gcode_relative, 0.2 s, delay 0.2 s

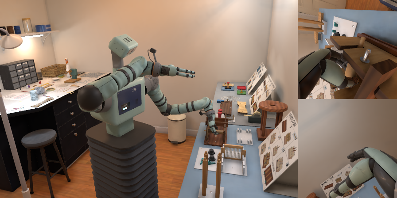R 421 14 583, 31 92 -22, 94 -34 -7, 81, tips 13 -10 103, 18 89 104, 3 90 105. L 385 484 70, 45 31 -84, -32 93 17, 28, tips 14 -18 105, 20 -58 105, 5 -58 105. Base. Camera 948 -880 818, -61 73 -33, 78 62 -6

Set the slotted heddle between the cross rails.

T2 G91 G1 X0.3 Y0.0 Z19.0 A0.0 B0.0 C0.0 S40.0
T2 M100 (thumb) -1.1 -0.2 0.0
